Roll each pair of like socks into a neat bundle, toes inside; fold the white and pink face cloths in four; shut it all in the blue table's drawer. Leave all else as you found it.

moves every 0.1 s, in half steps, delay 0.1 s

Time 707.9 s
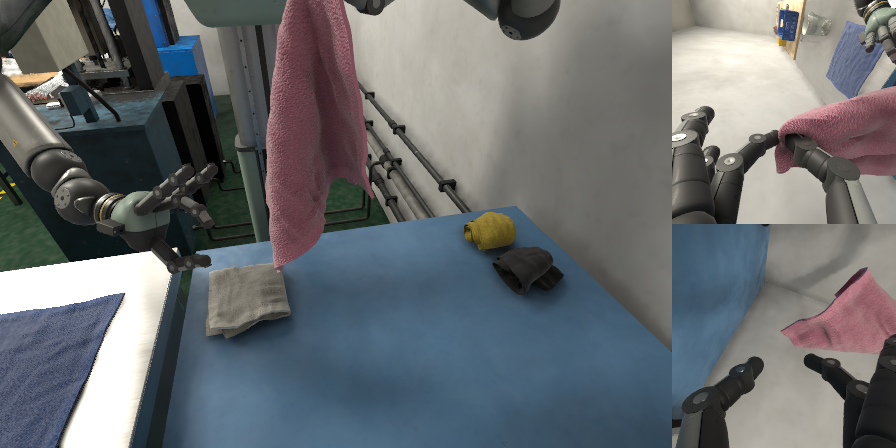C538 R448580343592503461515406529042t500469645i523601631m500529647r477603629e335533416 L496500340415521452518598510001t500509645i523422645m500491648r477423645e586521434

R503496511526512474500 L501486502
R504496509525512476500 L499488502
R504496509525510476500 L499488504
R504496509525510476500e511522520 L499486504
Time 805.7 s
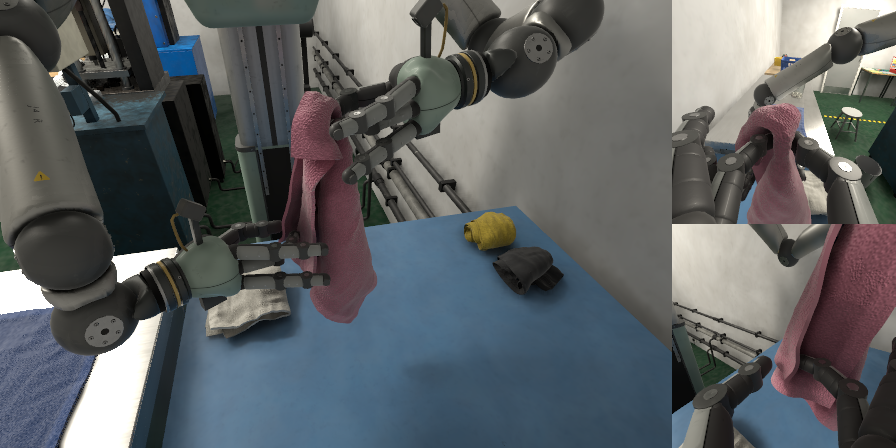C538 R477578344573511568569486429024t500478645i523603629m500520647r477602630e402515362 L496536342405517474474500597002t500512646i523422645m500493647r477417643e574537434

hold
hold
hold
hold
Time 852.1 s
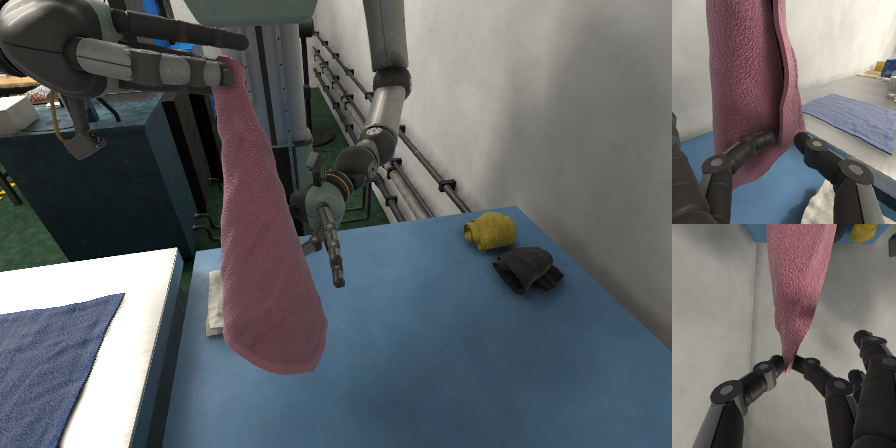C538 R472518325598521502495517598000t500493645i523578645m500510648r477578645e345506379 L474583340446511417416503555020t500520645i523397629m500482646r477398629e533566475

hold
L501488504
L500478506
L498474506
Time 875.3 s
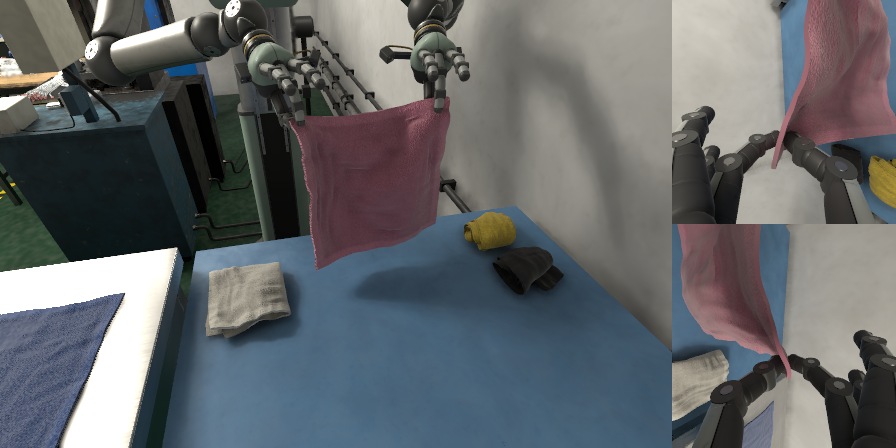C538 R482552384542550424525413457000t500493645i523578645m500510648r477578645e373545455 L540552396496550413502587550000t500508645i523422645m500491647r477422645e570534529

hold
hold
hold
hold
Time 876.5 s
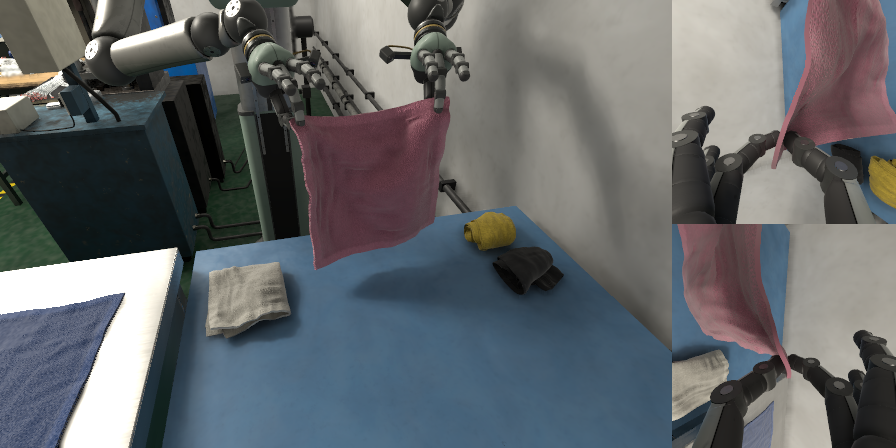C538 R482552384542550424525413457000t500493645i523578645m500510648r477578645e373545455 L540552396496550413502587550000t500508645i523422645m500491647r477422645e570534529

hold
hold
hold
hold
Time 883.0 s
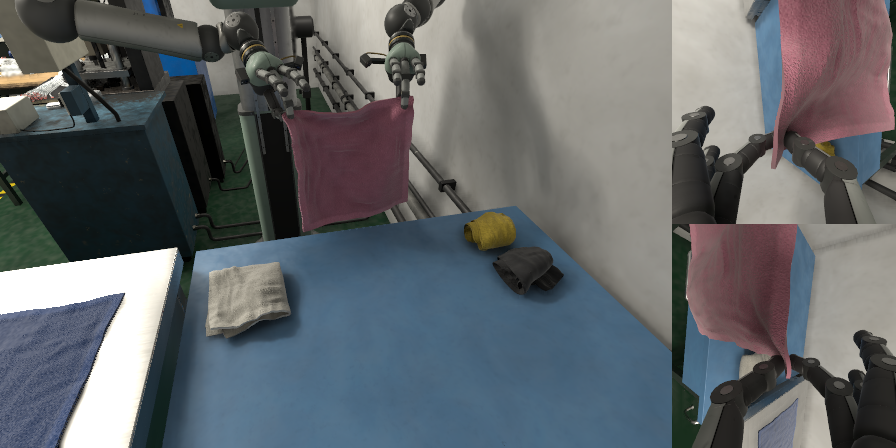C538 R472566422545555430530416454000t500493645i523578645m500510648r477578645e362522440 L534566434496555416503584555000t500508645i523422645m500491647r477422645e571525565

R504518472505502504500 L504514472506500500500
R503514468506502502500 L505512468506500500500
R501510465504502501500 L505510466504500499500
R503508466503502503500 L505508466504500499500
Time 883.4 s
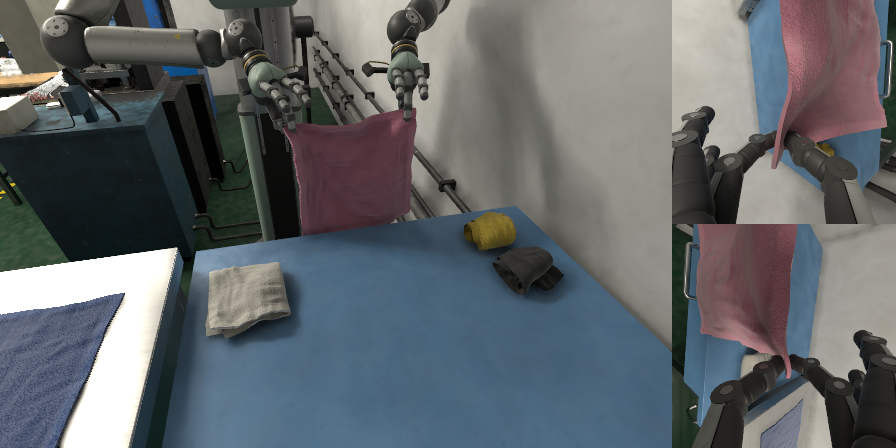C538 R474570415543558431531419450000t500493645i523578645m500510648r477578645e358536452 L535569427496558419503581558000t500508645i523422645m500491647r477422645e571528557

R506506464e509536529 L505508466504500499500
R506508464504500501500e512530524 L506506464504500499500
R504508464504500501500e517526521 L506506464504500499500
R503508466504502501500e520524518 L504506464504500501500
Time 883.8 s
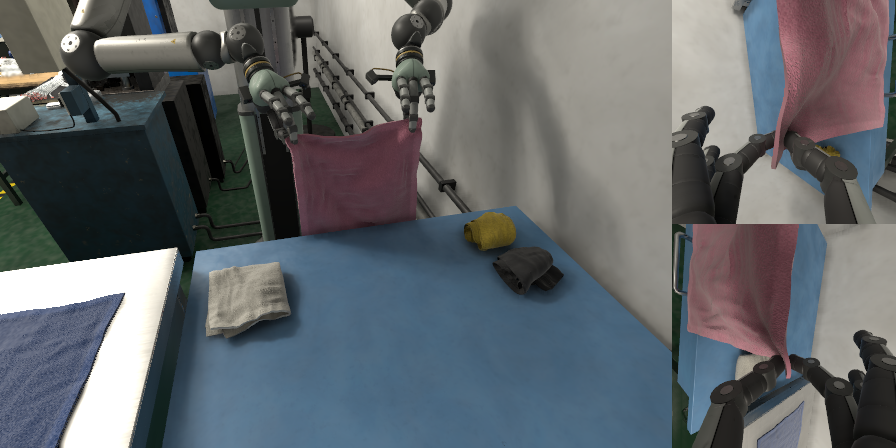C538 R475572407541561433532421448000t500493645i523578645m500510648r477578645e361543458 L537572419496561421503579561000t500508645i523422645m500491647r477422645e570533548

R505506466504502501500e523520513 L505508466504500499500
R505508466503502503500e526518511 L505508466504500499500
R505512466503502503500 L505510466504500499500
R505514468504502501500 L505512468504500499500
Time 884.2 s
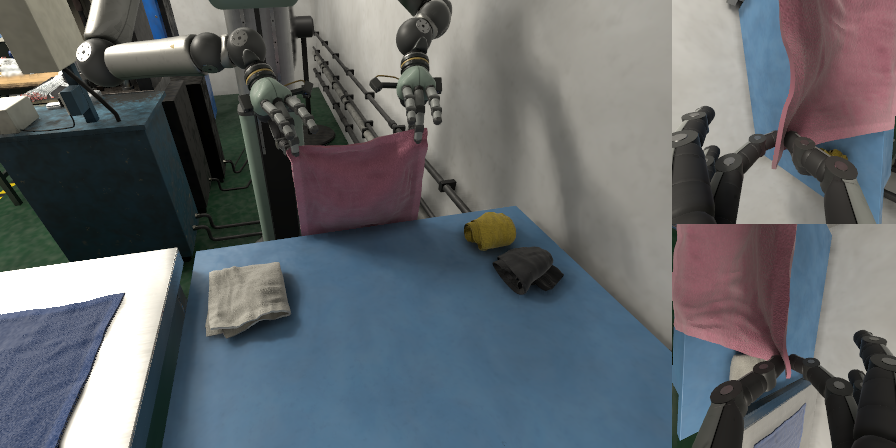C538 R477574399539564434533423445000t500493645i523578645m500510648r477578645e366547460 L538574411496563423503577563000t500508645i523422645m500491647r477422645e568536539

R503514468504502501500 L505514468504500499500
R503514468504502501500 L503514468504500499500
R503514468503502503500 L505514468506500500500
R505514466503500503500 L505514466506500500500
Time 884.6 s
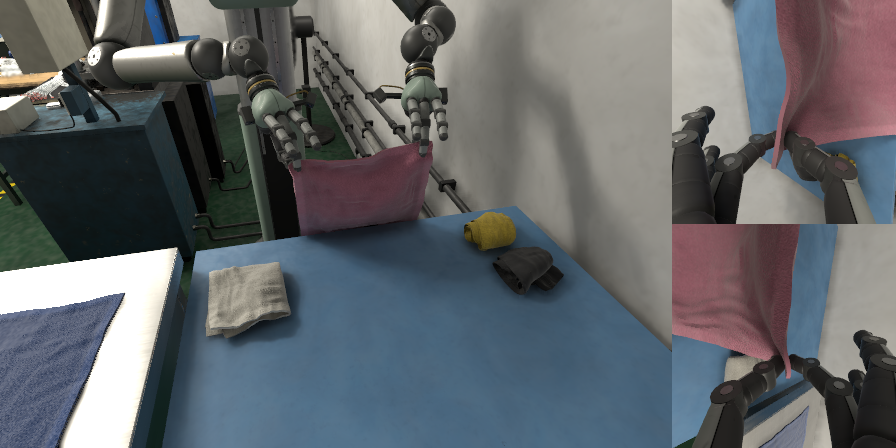C538 R478578392537567435533425442000t500493645i523578645m500510648r477578645e372548460 L540578403496567425503575566000t500508645i523422645m500491647r477422645e565539531

R505512466504500501500 L505512468504500499500
R505514468504502501500 L503514468504500499500
R505514468503502503500 L505514468504500499500
R505514468505502504500 L505514468504500499500
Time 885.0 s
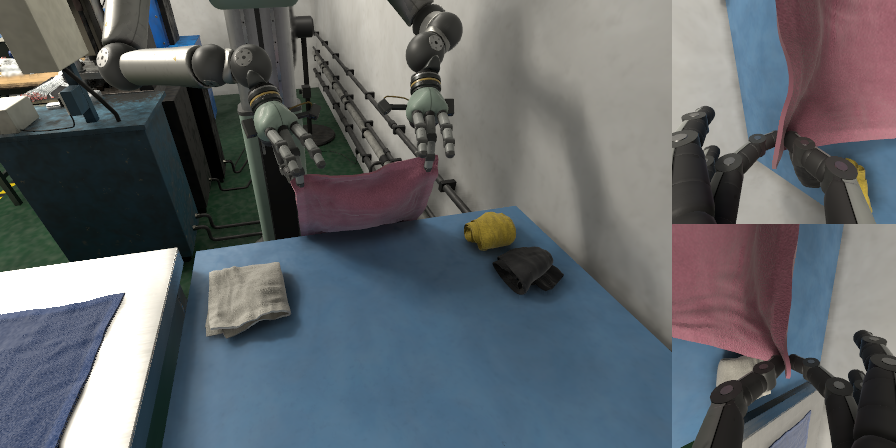C538 R480581384536569437534428440000t500493645i523578645m500510648r477578645e377548459 L541581396496569428504572569000t500508645i523422645m500491647r477422645e562541523

R505514468 L505512468504500499500
R505514468504502501500 L505512468506500500500
R503514466504502501500 L505514468
R505516468505502504500 L505514468504500499500
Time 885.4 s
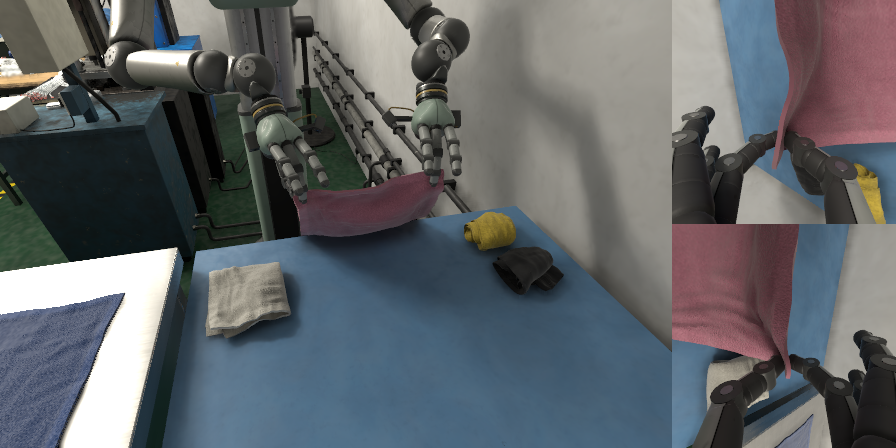C538 R481585376534572439534430437000t500493645i523578645m500510648r477578645e383547457 L543585388496572431504570572000t500508645i523422645m500491647r477422645e559541514

R503514468e531484479 L505514468504500499500
R505514468504502501500e529482479 L505514468504500499500
R503516468504502501500 L503516468506500500500
R505514468504502501500 L503512468
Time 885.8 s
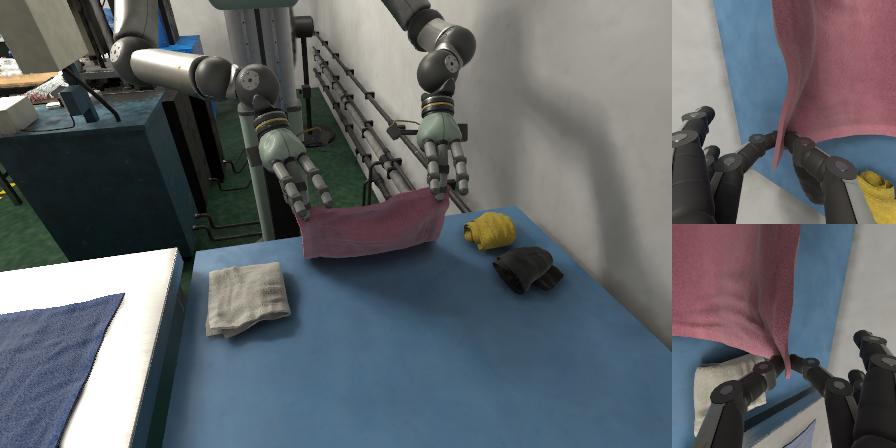C538 R483589369532574441535433434000t500493645i523578645m500510648r477578645e389544453 L544589381497575433504567574000t500508645i523422645m500491647r477422645e556541506

R505514468503502503500 L505512468504500499500
R504514470505500504500 L507514469504500499500
R505514468506500502500 L505514468504500499500
R503514468504502501500 L504514470504500499500
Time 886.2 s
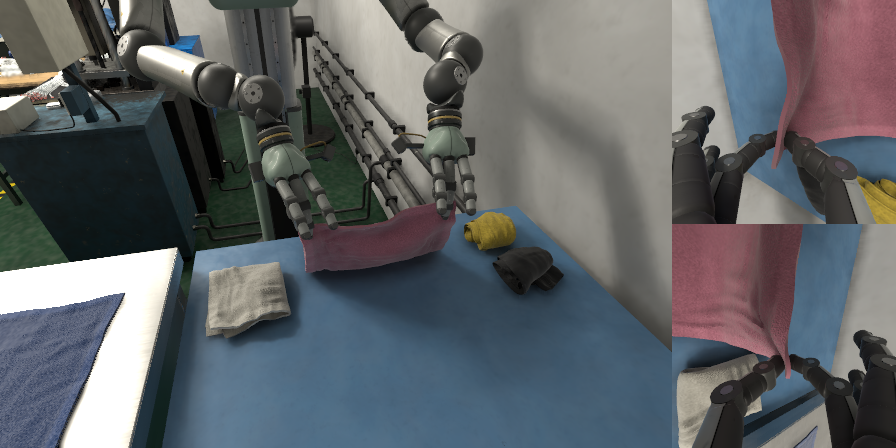C538 R484593361530577444536436432000t500493645i523578645m500510648r477578645e396540450 L546593373497577436504564577000t500508645i523422645m500491647r477422645e553539497

R505514468504502501500 L503514468504500499500m500537476
R504514470503502503500 L504512470504500499500
R500506484 L500506484
hold
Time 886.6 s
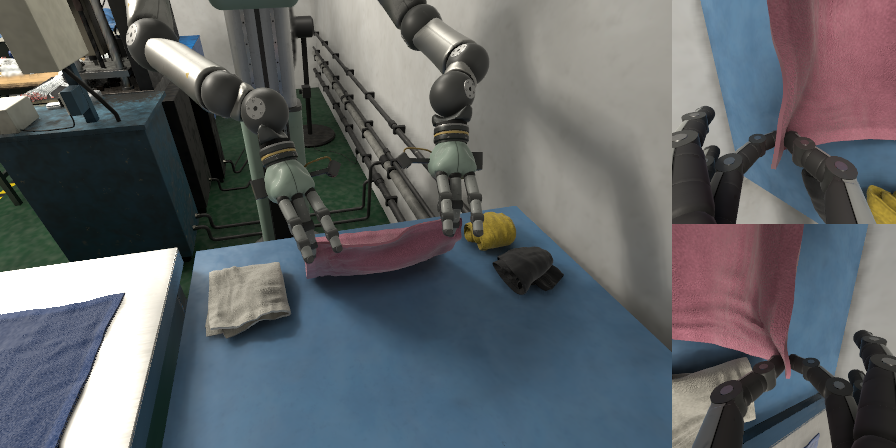C538 R485596355528579445536439430000t500493645i523578645m500510648r477578645e404535448 L547596367496579438504562578000t500508645i523422645m500491647r477422645e549536489

hold
R496496505
hold
hold
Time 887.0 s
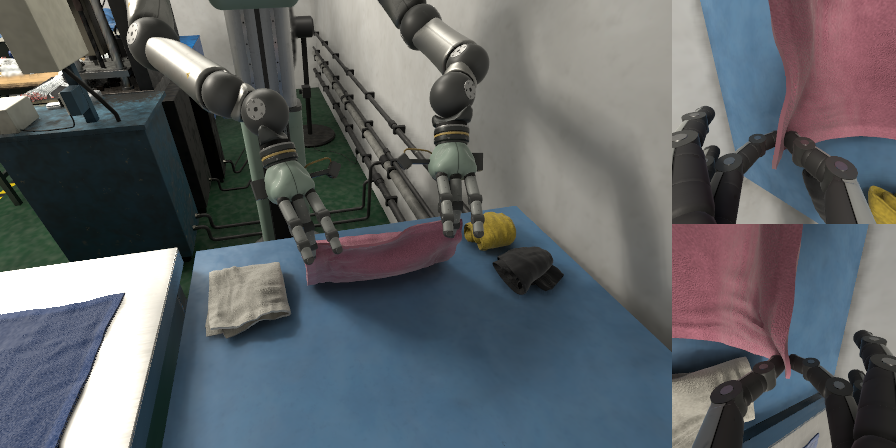C538 R485596355528579445536438430000t500493645i523578645m500510648r477578645e403535448 L547596367497578438504562578000t500508645i523422645m500491647r477422645e549536490

R498498499 L498498499
L500498500
R498498501
hold
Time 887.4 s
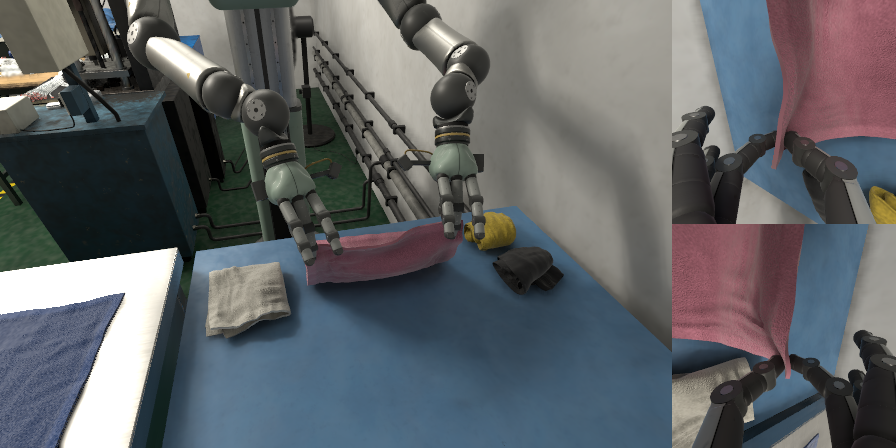C538 R485596355528579445536438430000t500493645i523578645m500510648r477578645e404535448 L547596367497579438504562578000t500508645i523422645m500491647r477422645e549536489

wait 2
L498498501
R497498510 L500498506502500501500
R496496524502504501500 L504496516
R495498534504506501500 L506496524502500499500
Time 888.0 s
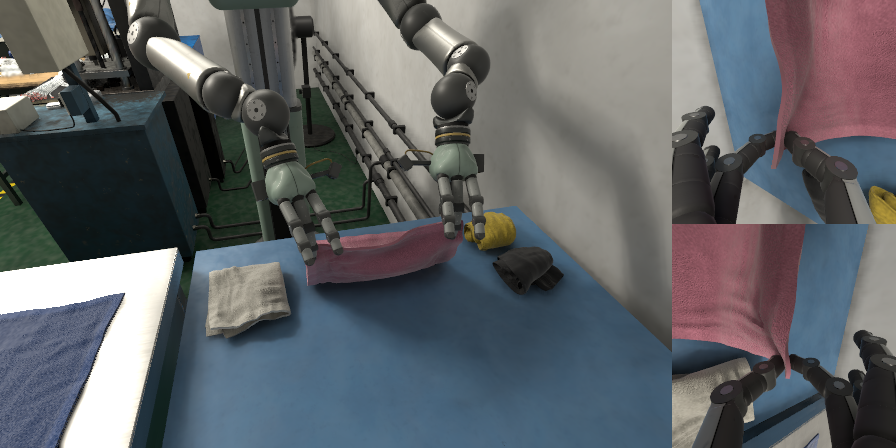C538 R485596356528579445536439430000t500493645i523578645m500510648r477578645e403536449 L547596367496579439504561579000t500508645i523422645m500491647r477422645e550536490

R496498536502504501500 L505500528
R496502536 L503502528
R495506534500502500500 L503506528502500501500
R493510531 L499510527
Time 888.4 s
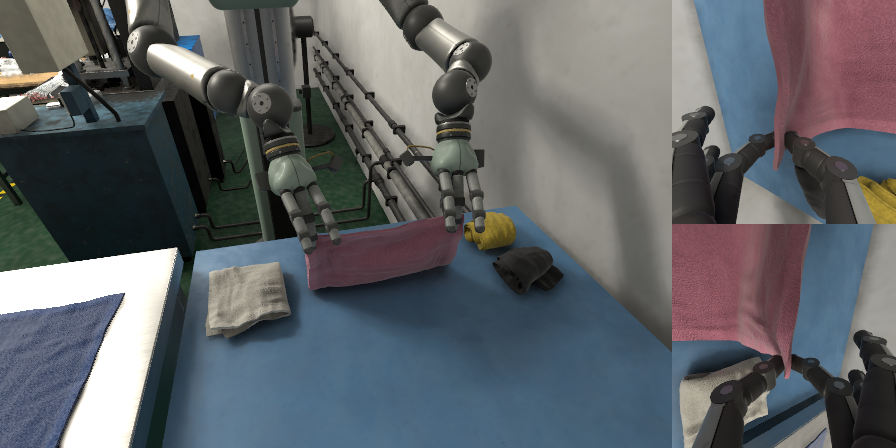C538 R485597363526580445534440428000t500493645i523578645m500510648r477578645e399541452 L549597373497580440505560580000t500508645i523422645m500491647r477422645e552538495

R493510531 L499508527
R493510531 L498510529
R493510533 L498508529e511502520
R493510533 L496510530
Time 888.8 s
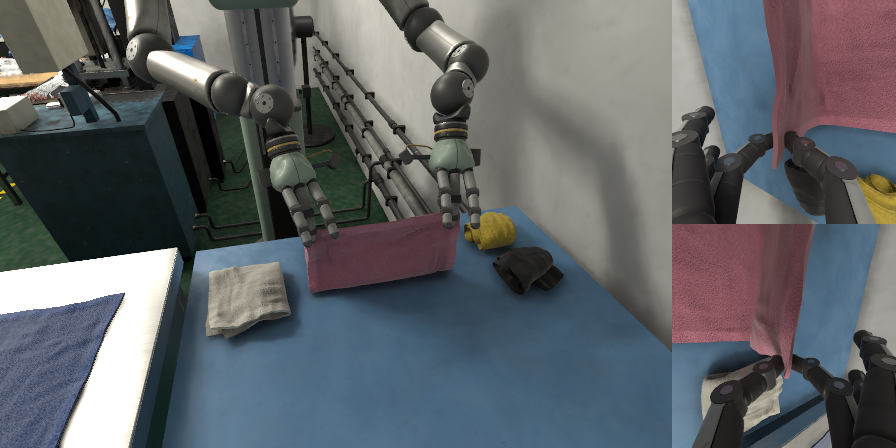C538 R484599370525580445534440428000t500493645i523578645m500510648r477578645e396544455 L549599379497580440504560580000t500508645i523422645m500491647r477422645e554539500

R492512531 L496512530498500499500
R492514531e484506506 L494514529
R492514531 L494512529
R492514531499500498500 L494512529
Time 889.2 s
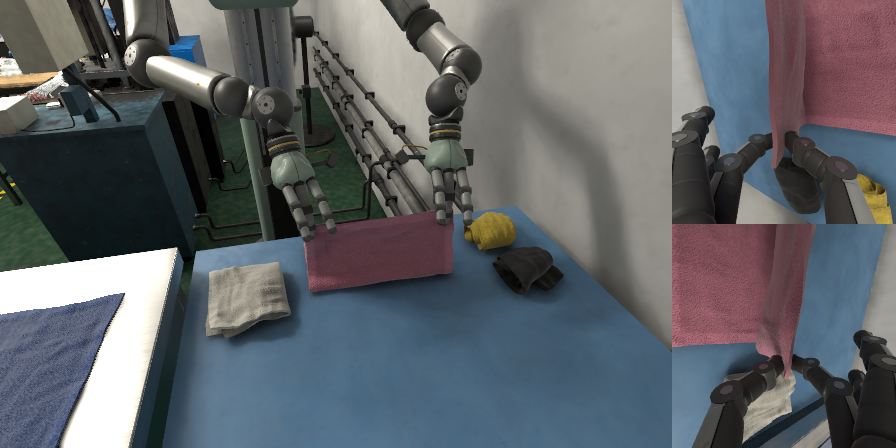C538 R483602376525580445534440428000t500493645i523578645m500510648r477578645e392547457 L549602385497580440504561579000t500508645i523422645m500491647r477422645e556541506

R493514531 L493514531498500499500
R492514531 L494514529
R494514529498500499500 L495514528
R495518528 L495518528498500501500
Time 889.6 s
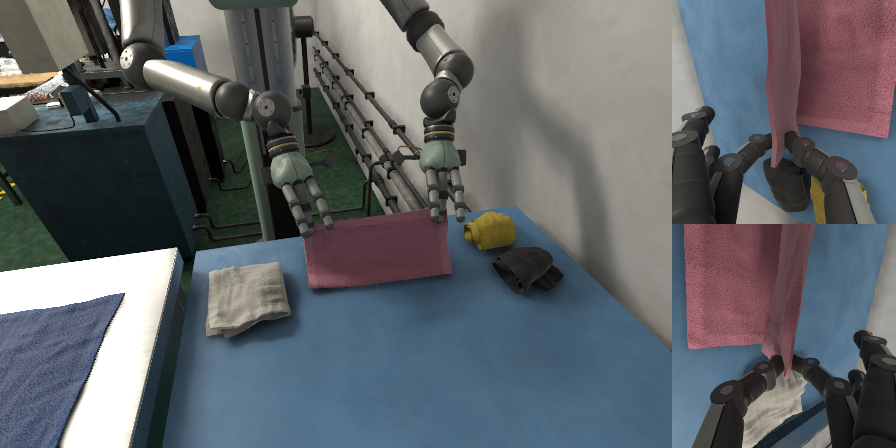C538 R482606383526579445533439428000t500493645i523578645m500510648r477578645e388549460 L548606391497579439504561579000t500508645i523422645m500491647r477422645e557543512

R492522523498500499500 L494522523
R492524523 L494526523498500499500
R494524523498500499500 L494524521
R494524521496500499500 L494524521498500499500
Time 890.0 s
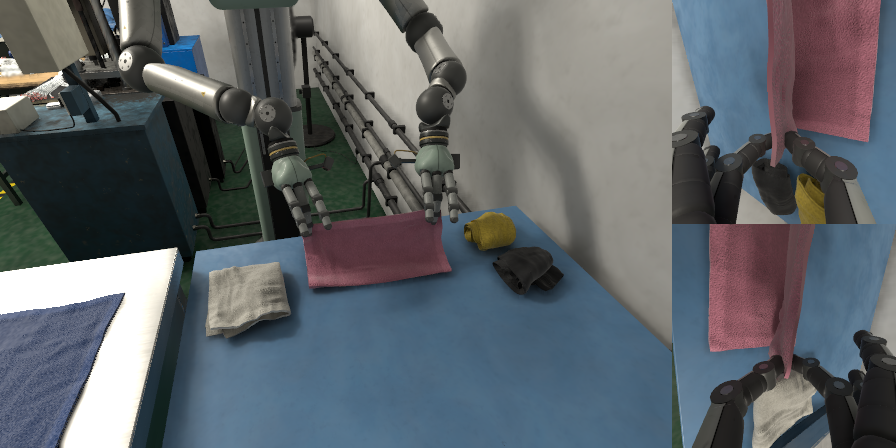C538 R481611388526578444533438429000t500493645i523578645m500510648r477578645e385551461 L547611395497578438504562578000t500508645i523422645m500491647r477422645e557545518

R494524521 L494522521496500499500
R494526521499500498500 L494524521
R493528517499500498500 L495526519498500501500
R494528513498500499500 L496528515498500501500
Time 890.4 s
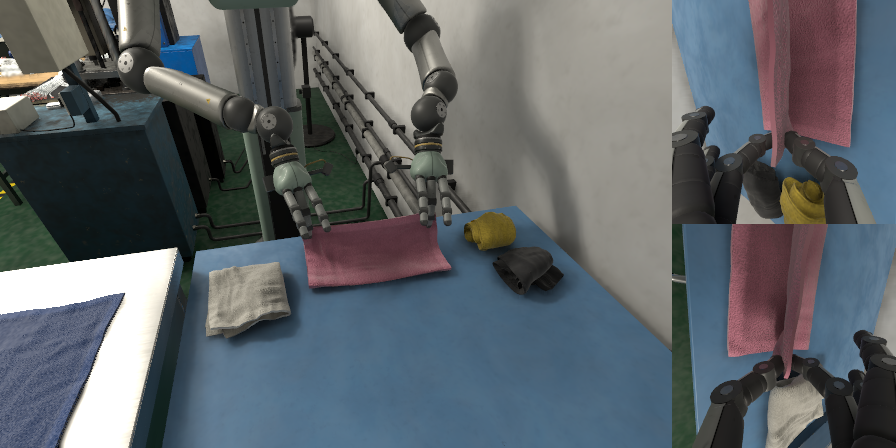C538 R480617392527577442532436430000t500493645i523578645m500510648r477578645e384552463 L546617399497577436504564577000t500508645i523422645m500491647r477422645e557546522

R497530512498500499500 L495530511
R497530510 L496532507498500499500
R496530507498500499500 L498532508
R496524507498500499500 L498522508498500499500
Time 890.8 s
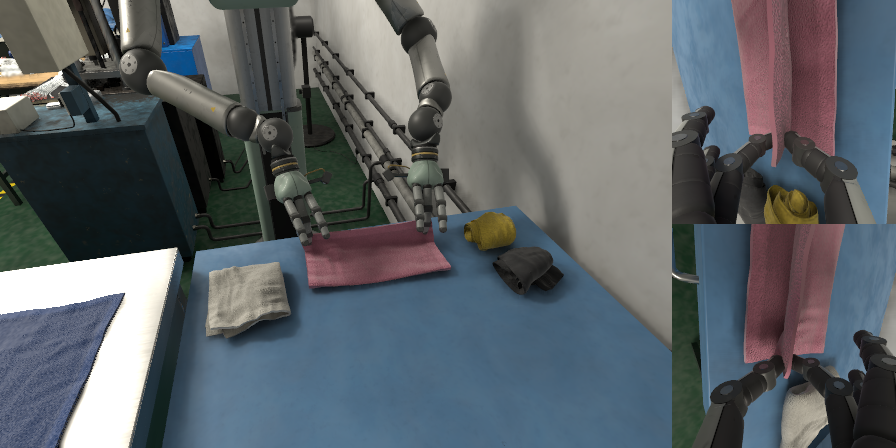C538 R480624393527576441532435431000t500493645i523578645m500510648r477578645e385553464 L546624401496576435504565576000t500508645i523422645m500491647r477422645e555548523

L497508503
hold
R498498501
hold
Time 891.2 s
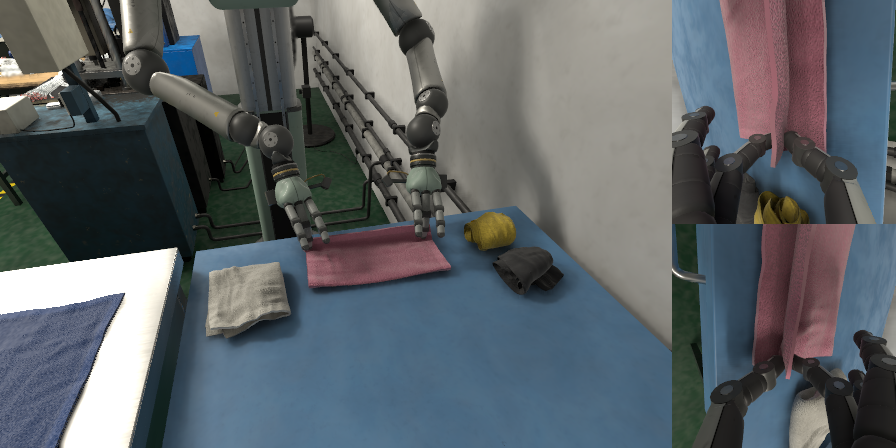C538 R480626394528576441532435431000t500493645i523578645m500510648r477578645e385553465 L546626402497576435504566575000t500508645i523422645m500491647r477422645e554549523

hold
R498496501t500522488i500502499m500465478r500502499 L498496506t500478487i500498499m500533479r500498499
R496494501t500508494i500511494m500482489r500512494 L500494508t500491494i500488494m500517490r500488494
R496492501t500492499i500518490m500502497r500514492 L500492506t500508499i500483490m500496498r500480488
R498492501t500486500i500518489m500510499r500517489 L499490502t500514500i500479487m500489500r500484490
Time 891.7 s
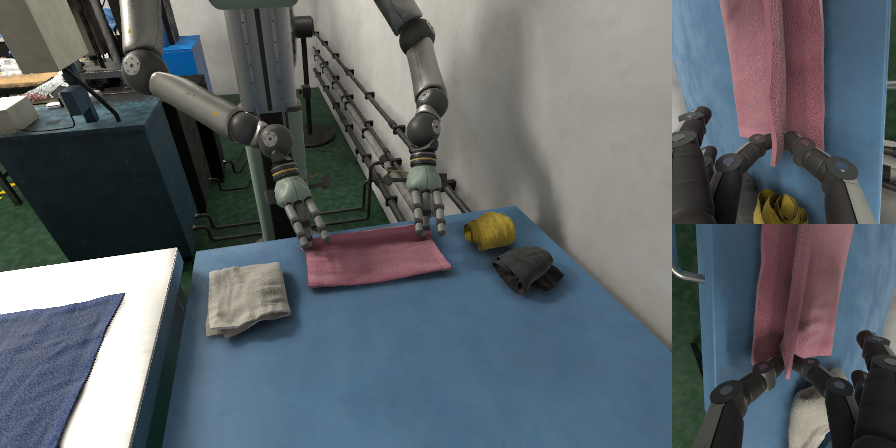C538 R479626394528576441532435431001t500492644i523587641m500510647r477586641e385553465 L546626403497576435504566575001t500509645i523413641m500491646r477413641e555548524

R498492501t500484500i500513491m500512499r500513491 L498490501t500515500m500487500r500488491
R498492501t500487501i500510492m500511501r500511491 L498490501i500490492r500491492
R498492501t500495500i500506495m500504500r500508494 L498492501t500505500m500496500
Lt500501500
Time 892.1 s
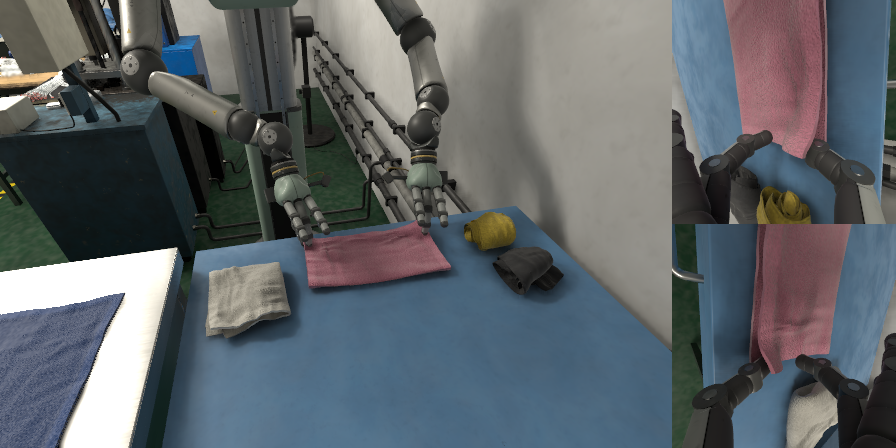C538 R479624394527576441532435431026t500477645i523602630m500521646r477600631e384553464 L546624403497576435504565576026t500523645i523399630m500479646r477400631e555548524

R497494503t500501500m500499500 L499492504
R496490505e495496495 L498490508r500499500
R494488515e489496495 L498488516
R490486522 L496486524
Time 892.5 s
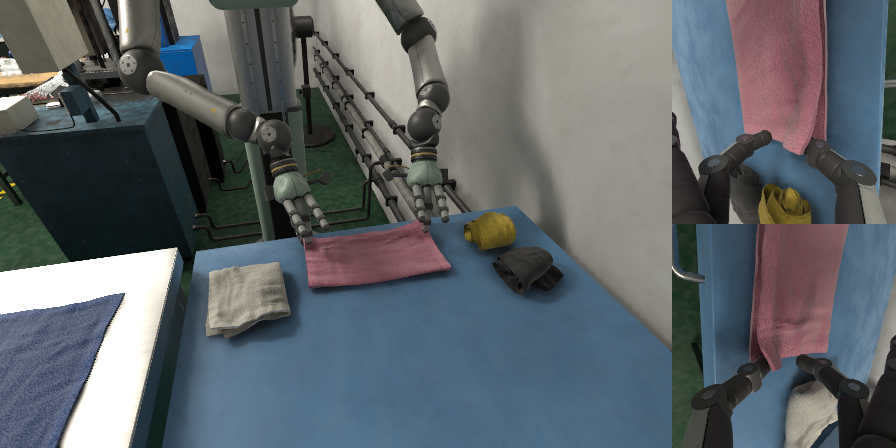C538 R479623395528576441532435431025t500478645i523602629m500520646r477603629e382552464 L546623404497576435504565576025t500522645i523397629m500480646r477397628e556548526

R488484530 L496482530
R487478532 L497478534
R487470534 L499470535
R483464531 L499464533
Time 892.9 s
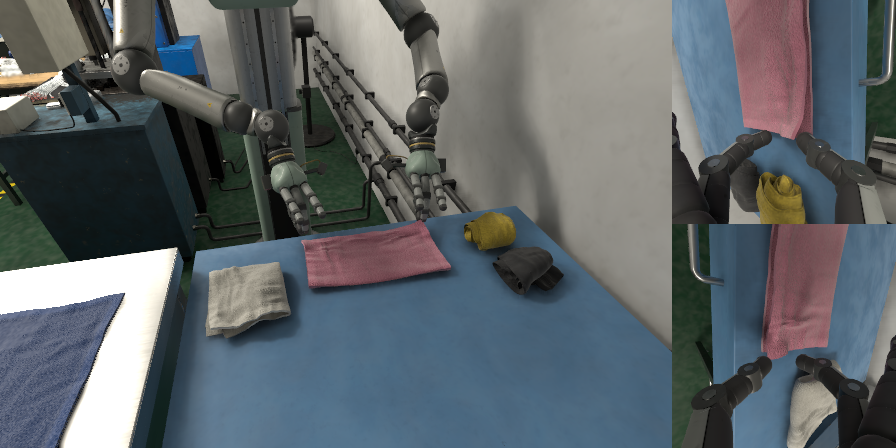C538 R476618402528576441532435431024t500478645i523602629m500520646r477603629e377553465 L546618411497576435504565575025t500522645i523397629m500480646r477397629e560545533

R485452525 L500452529
R486438519 L502436523e532468519
R492426508 L501426511
R494424498 L502424501
